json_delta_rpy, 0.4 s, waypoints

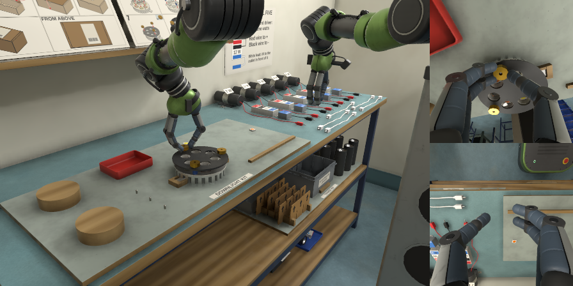R 298 -423 157, 0 0 -100, -8 100 0, 36, tips 0 -27 146, 12 26 147, -12 26 147. L 481 -6 77, 0 3 -100, -44 -90 -3, 15, tips 0 17 144, 12 -15 146, -12 -14 146. Base. Camera -129 582 425, 60 -70 -38, -76 -65 0

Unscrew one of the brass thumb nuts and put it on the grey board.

{"right": {"position": {"x": 0.2, "y": -0.4, "z": -0.3}, "grip": 0.29, "thumb": {"thumb_x": 0.0, "thumb_y": -0.3, "thumb_z": 0.1}, "index": {"index_x": 0.0, "index_y": 0.4, "index_z": 0.1}, "middle": {"middle_x": 0.0, "middle_y": 0.4, "middle_z": 0.1}}, "left": {"position": {"x": 2.5, "y": -1.8, "z": 1.5}, "rotation": {"roll": -0.5, "pitch": -0.7, "yaw": 60.0}, "grip": 0.00, "thumb": {"thumb_x": 0.0, "thumb_y": -9.0, "thumb_z": -3.0}, "index": {"index_x": 0.0, "index_y": 5.9, "index_z": -2.0}, "middle": {"middle_x": 0.0, "middle_y": 8.0, "middle_z": -3.0}}, "base": {"forward": 0.2, "left": 0.1, "turn_left": 0.0}}
